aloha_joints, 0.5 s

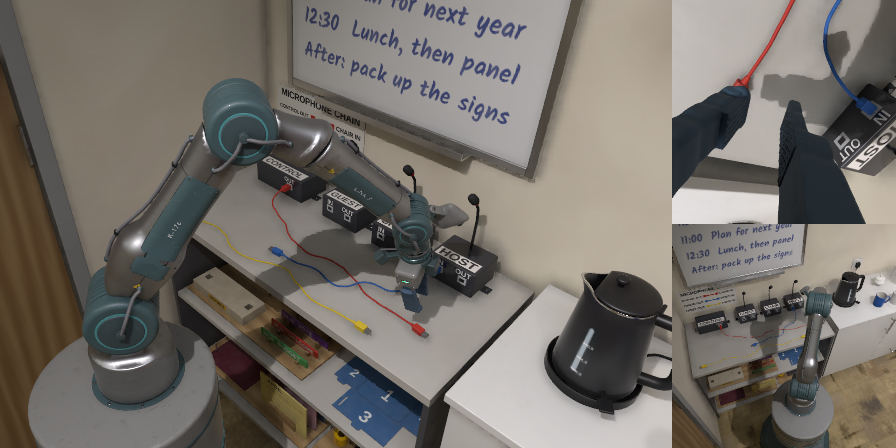R joints 33 28 104 20 33 26, 557 -292 847, 33 1 -94, 91 26 32, 32. Torso joints 40. Base. Camera -264 -744 1663, 62 53 -57, 67 -74 3
[0.583, 0.491, 1.815, 0.349, 0.583, 0.451, 0.35, 0.040, 0.000, 0.000, 0.000]

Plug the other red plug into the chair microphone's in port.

[0.616, 0.504, 1.858, 0.274, 0.533, 0.863, 0.35, 0.040, 0.000, 0.000, 0.000]
